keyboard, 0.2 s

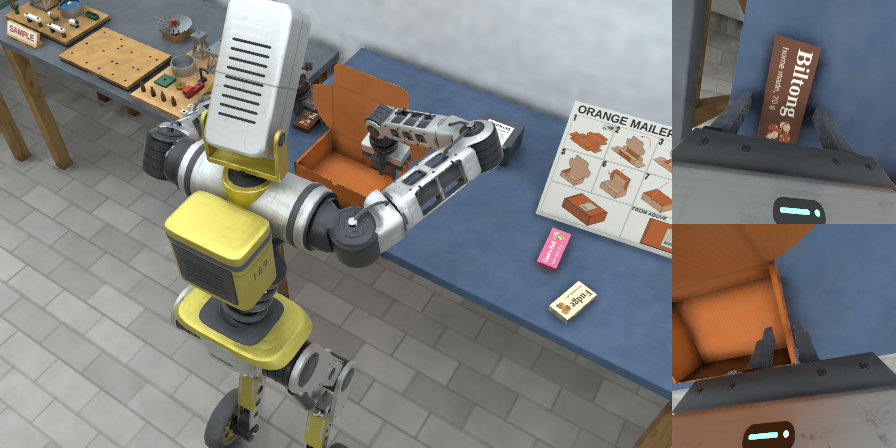R 120 1167 1194, 14 97 20, 83 0 -56, 28. L -93 1264 1541, 17 94 30, 86 0 -51, 86. Base. Camera 1285, -1 75 66, 100 1 0

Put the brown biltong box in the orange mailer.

L> x39
